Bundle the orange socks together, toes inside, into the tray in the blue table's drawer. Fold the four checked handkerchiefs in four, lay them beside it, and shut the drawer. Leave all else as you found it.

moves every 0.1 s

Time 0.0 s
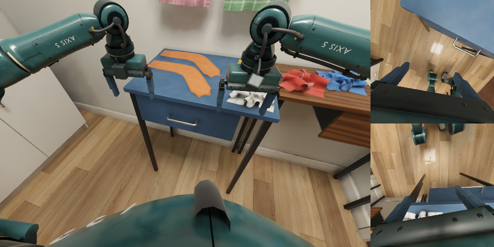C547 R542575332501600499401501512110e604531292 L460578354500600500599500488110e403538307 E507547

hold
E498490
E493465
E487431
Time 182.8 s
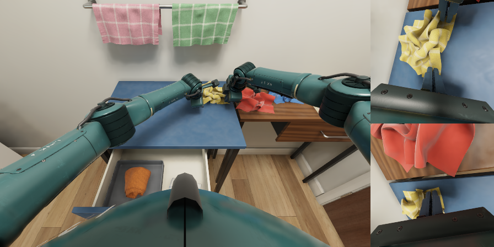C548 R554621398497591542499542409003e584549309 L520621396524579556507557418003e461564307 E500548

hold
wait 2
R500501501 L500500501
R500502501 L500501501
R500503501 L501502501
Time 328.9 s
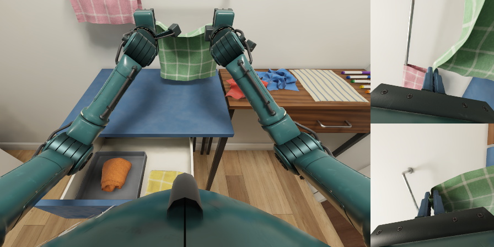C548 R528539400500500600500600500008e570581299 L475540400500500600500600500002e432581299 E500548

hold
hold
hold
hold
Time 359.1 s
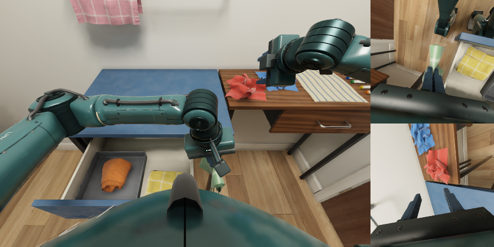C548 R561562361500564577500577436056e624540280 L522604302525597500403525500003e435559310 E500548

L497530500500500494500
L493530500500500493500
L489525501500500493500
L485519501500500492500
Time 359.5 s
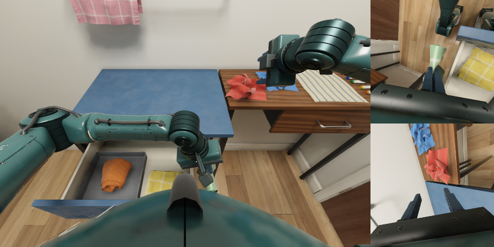C548 R561562361500564577500577436056e624540280 L519616303534594500406534500003e427567305 E500548

L480512501500500491500
L474509500500500490500
L470508501501500492500
L469509501500500494500
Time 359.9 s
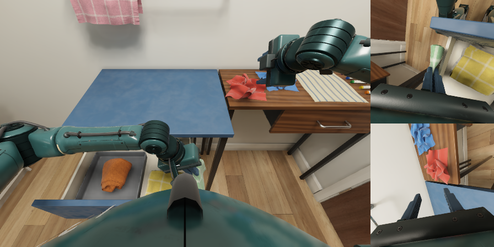C548 R561562361500564577500577436056e624540280 L508620303545589501411545501003e410570297 E500548

L470510501
L472511500
L474512500
L474514500500500501500
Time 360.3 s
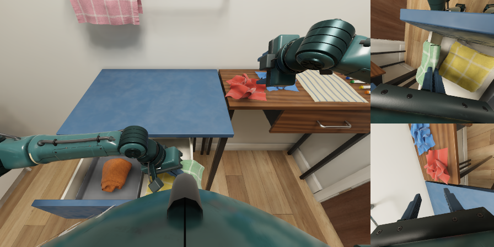C548 R561562361500564577500577436056e624540280 L496624303547588500412547500003e398569289 E500548

L474515501500500504500
L476516500500500507500
L477518500500500510500
L477518501500500512500
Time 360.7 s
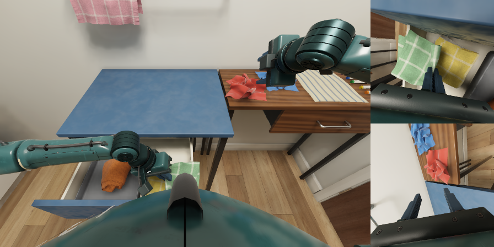C548 R561562361500564577500577436056e624540280 L486631303537593500407537500003e394568285 E500548

L480516501500500513500
L484513500501500512500
L488510500500500509500
L491507500500500506500
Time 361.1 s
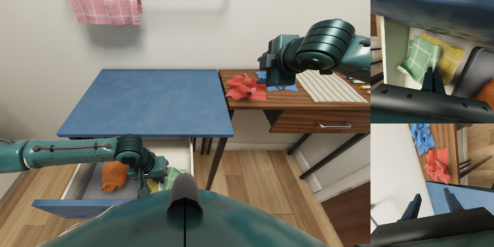C548 R561562361500564577500577436056e624540280 L480636303523597500403523500003e395568287 E500548

L496503500500500503500
L499501500
L500500500500500501500
hold
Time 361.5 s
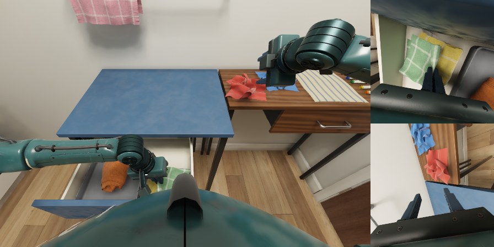C548 R561562361500564577500577436056e624540280 L479637303521598500402521501003e396569287 E500548

hold
hold
L499501500500500499500
L497502500500499498500
L494503499500499497500
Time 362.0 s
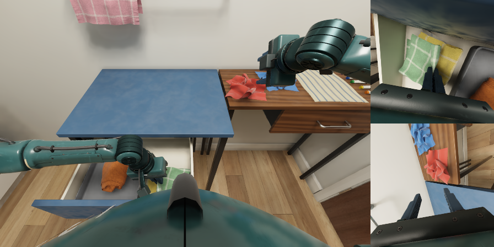C548 R561562361500564577500577436056e623540280 L479637303522598500402522500003e395569286 E500548

L492504499500500496500
L491505500500500495500
L490506500500500494500
L490505500500500494500
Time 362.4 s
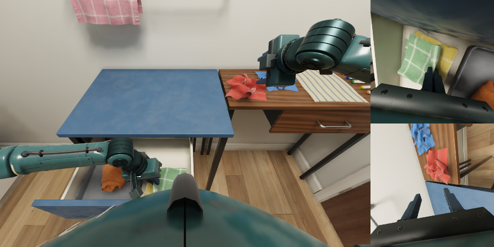C548 R561562361500564577500577436056e623540280 L475639302529596500404529500003e390568281 E500548

L491504500500500495500
L494504500500500496500
L496503500
L498502500500500499500
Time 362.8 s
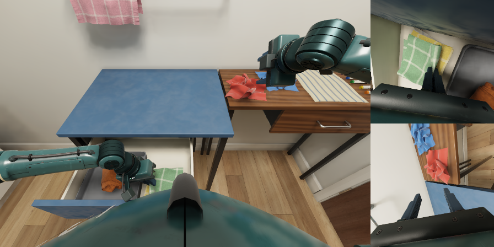C548 R561562361500564577500577436056e624540280 L472641302534594500406534500003e386567278 E500548

hold
hold
hold
L499499501500500500515
L498499501
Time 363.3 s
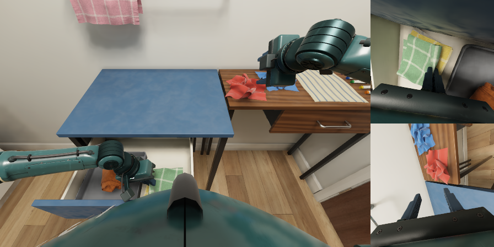C548 R561562361500564577500577436056e624540280 L472641302534594500406534500005e386567277 E500548

L496498501
L495497500
L496497500
L497499500
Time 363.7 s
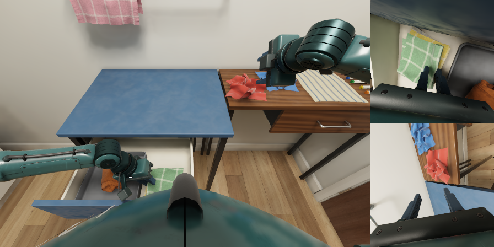C548 R561562361500564577500577436056e624540280 L470640302534594500406534500018e385566276 E500548

hold
hold
hold
L497497500500500501500
L494493500500500503500
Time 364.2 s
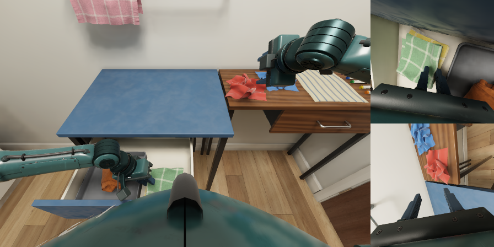C548 R561562361500564577500577436056e624540280 L469640302534594500406534500018e384565276 E500548

L491488500500500504500
L490484499499500506500
L493479500499500509500
L499475500500500511500
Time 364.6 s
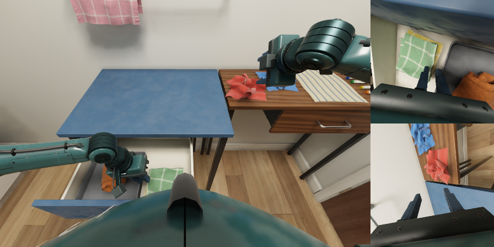C548 R561562361500564577500577436056e624540280 L466633302526597499403526500018e384562277 E500548

L502471501500500514500e514490525
L502470501500500515500e519488529
L502470502500500514500
L502470502500500511500
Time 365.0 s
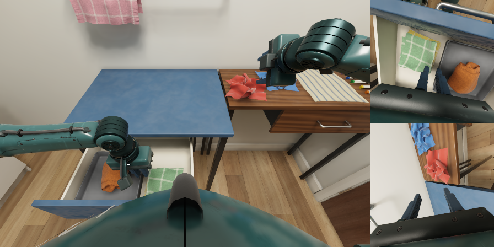C548 R561562361500564577500577436056e623539280 L467621303506600500400506500018e390557287 E500548

L502471502500500507500
L502472503500499503500
L502473504501496501500
L502474505502494500500
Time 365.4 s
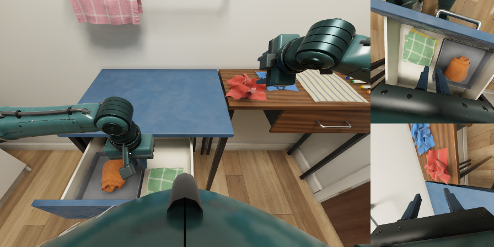C548 R561562361500564577500577436056e623540280 L467609305500600501400500497018e394552292 E500548

L502474506504492500500
L501474507505490499500
L501475507506488499500
L501475509507486499500
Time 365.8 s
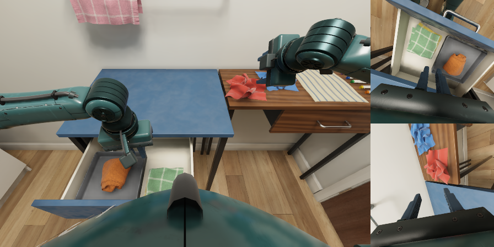C548 R561562361500564577500577436056e624540280 L468598307500600508401501483018e394547293 E500548

L502476510508484498500
L501476510508483497500
L500479509508484497500
L500483508507486497500
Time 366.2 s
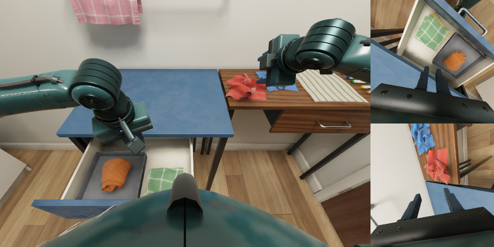C548 R561562361500564577500577436056e624540280 L468588312500598520408508461018e394543294 E500548

L501488506505490498500
L501492505504493498500
L500496503
hold
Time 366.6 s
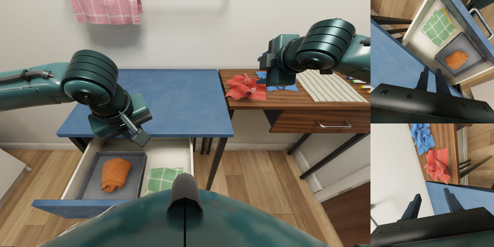C548 R561562361500564577500577436056e623540280 L469584314500597526413513452018e395542295 E500548

hold
hold
B500501500
B500504500
B500508500
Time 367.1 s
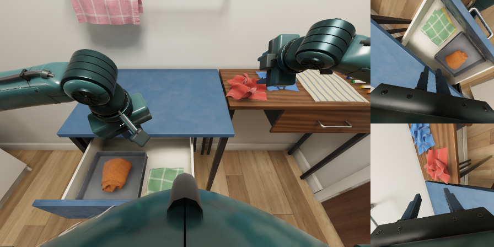C548 R561562361500564577500577436056e624540280 L468584314500597526413513452018e395542295 E500548

B500513500
B500517500
B500521500
B500525500
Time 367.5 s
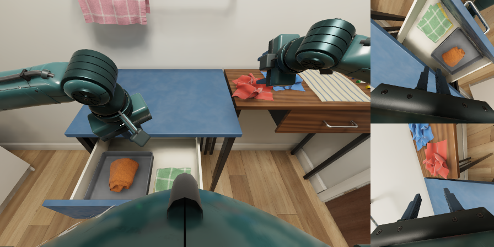C548 R561562361500564577500577436056e625540280 L468584314500597526413513452018e396542295 E500548

B500528501
B501531501
B501534500
R500500500 B500536500
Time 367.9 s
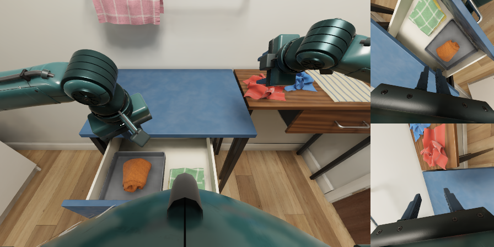C548 R561562361500564577500577436056e625539280 L468584314500597526413513452018e396542295 E500548

B500538500
B500539501
B500540501
B500539501
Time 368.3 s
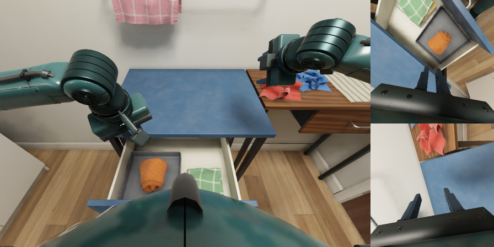C548 R561562361500564577500577436056e626539280 L468584314500597526413513452018e397542295 E500548

B501538500
B501538500
B500537500
B500536500
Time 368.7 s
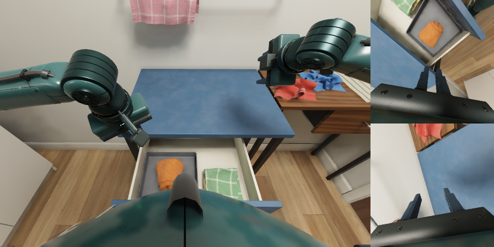C548 R561562361500564577500577436056e626539280 L469584314500597526413513452018e397542295 E500548

B500532500
B500530500
B500527501
B500523501
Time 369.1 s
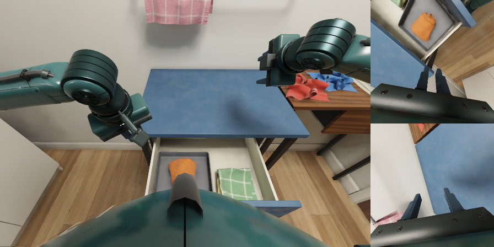C548 R561562361500564577500577436056e625540280 L468584314500597526413513452018e396542295 E500548

B501519500
B500515500
B500511500
B500507500
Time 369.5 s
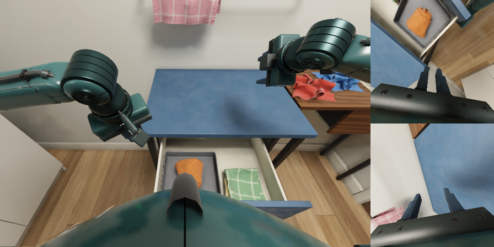C548 R561562361500564577500577436056e624540280 L469584314500597526413513452018e395542295 E500548

hold
hold
hold
hold
hold
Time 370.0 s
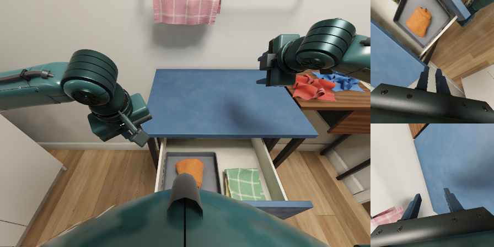C548 R561562361500564577500577436056e624539280 L468584314500597526413513452018e395542295 E500548

R499500500 L500498502501498500538
R499499500501500500500 L500496505502496499500
R497498501 L501492510503494498500
R496498502502500500500 L501490513505492497500
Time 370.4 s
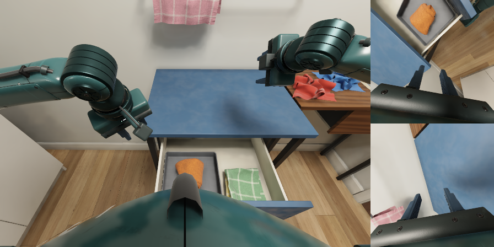C548 R560561361500563577500577437056e623540280 L469582316500596529417516447044e395541295 E500548

R495498503503500500500 L501487516507490496500
R495498502503500500500 L501485519508489496500
R494497503503500500500 L502485520508488496500
R494497504504500500500 L502485521508488495500
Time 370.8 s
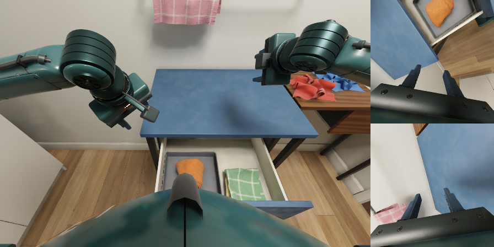C548 R558560362500560580500580440056e622540282 L469576324500592539428527437056e396539296 E500548

R493497505504500500500 L502486520509489494500
R493497505504500500500 L501486521509490494500
R493497505504501500500 L501487521509490495500
R493498506505500500500 L501487521509490494500
